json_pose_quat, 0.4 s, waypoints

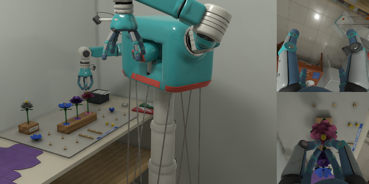R 126 -588 1022, 1 -2 -100, 34 94 -2, 18, tips 0 -15 123, 15 0 123, 0 16 123, -15 0 123. L 424 313 1394, 0 0 -100, 0 -100 0, 126, tips 0 73 123, 73 0 123, 0 -73 123, -73 0 123. Base. Camera 1009 1225 1590, -55 -78 -29, -82 57 0
{"right": {"position": [0.126, -0.588, 1.022], "rotation": [0.006, 0.175, 0.985, -0.009], "gripper": 0.018, "thumb": [0.000, -0.015, 0.123], "index": [0.015, 0.000, 0.123], "middle": [0.000, 0.016, 0.123], "ring": [-0.015, 0.000, 0.123]}, "left": {"position": [0.424, 0.313, 1.394], "rotation": [0.000, 1.000, 0.000, -0.001], "gripper": 0.126, "thumb": [0.000, 0.073, 0.123], "index": [0.073, 0.000, 0.123], "middle": [0.000, -0.073, 0.123], "ring": [-0.073, 0.000, 0.123]}, "base": [0.000, 0.000, 0.000]}

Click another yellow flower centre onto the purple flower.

{"right": {"position": [0.128, -0.587, 1.030], "gripper": 0.023, "thumb": [0.000, -0.019, 0.123], "index": [0.020, 0.000, 0.124], "middle": [0.000, 0.020, 0.124], "ring": [-0.019, 0.000, 0.124]}, "left": {"rotation": [0.000, 1.000, 0.000, -0.002]}}
